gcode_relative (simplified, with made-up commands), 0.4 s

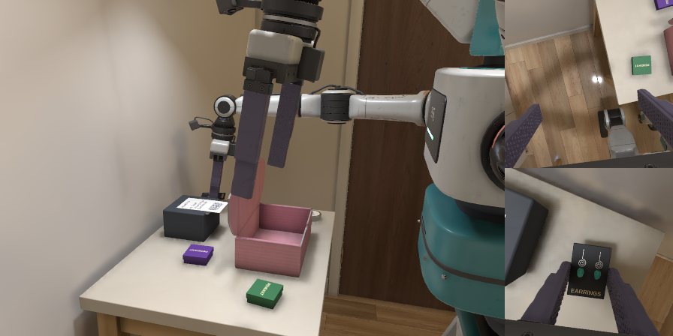R 676 -303 878, 14 4 -99, 32 -95 1, 49. L 362 228 1122, 15 0 -99, 0 -100 0, 128. Base. Camera 219 682 1258, 31 -91 -27, -94 -33 2

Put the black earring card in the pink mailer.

T1 G91 G1 X-52.6 Y-19.1 Z42.6 A-0.1 B0.6 C-2.7 S45.4
